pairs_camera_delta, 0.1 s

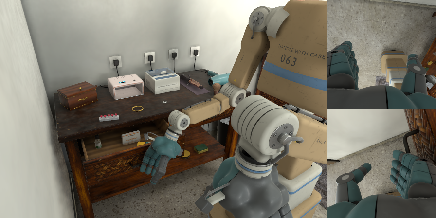R -45 289 984, -43 90 5, -19 -14 97, 61, tips 0 -45 180, 43 42 183, 14 42 183, -14 42 183, -43 42 183. L 154 256 471, 0 88 48, -51 -41 75, 156, tips 0 97 180, 43 -93 183, 14 -93 183, -14 -93 183, -43 -93 183. Camera 783, 0 -88 -48

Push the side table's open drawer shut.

R: position x=-15 y=-9 z=+19 rotation rx=+0.0 ry=+5.3 rz=+2.9 grip=+1 thumb thumb_x=+0 thumb_y=-1 thumb_z=+0 index index_x=+0 index_y=+0 index_z=+0 middle middle_x=+0 middle_y=+1 middle_z=+0 ring ring_x=+0 ring_y=+1 ring_z=+0 little little_x=+0 little_y=+1 little_z=+0 | L: rotation rx=-0.1 ry=+0.0 rz=+0.0
